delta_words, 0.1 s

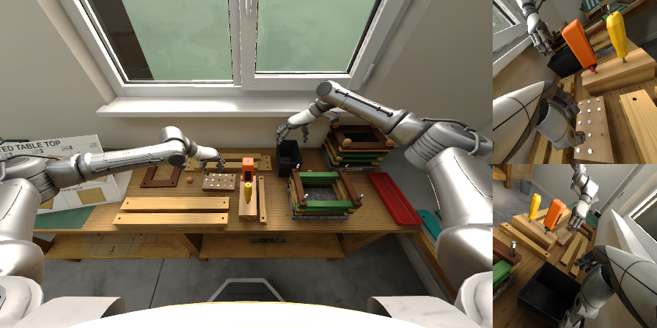R 210 495 570, 0 100 0, -100 0 0, 104, tips 9 -10 133, 25 112 135, 7 113 135, -11 113 132. L -148 575 458, 0 100 0, -92 0 -40, 36, tips 14 -25 134, 25 -76 135, 6 -77 135, -11 -77 131. Base. Head 0 49. Camera 675, 0 75 66, 100 0 0

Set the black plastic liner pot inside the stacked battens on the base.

R left 1 down 29 away 1 tipaway 0 close 1t500500500i500500500m500501500r500500500 L right 0 open 1t500500500i500500500m500500500r500500500 B500500500 E499500
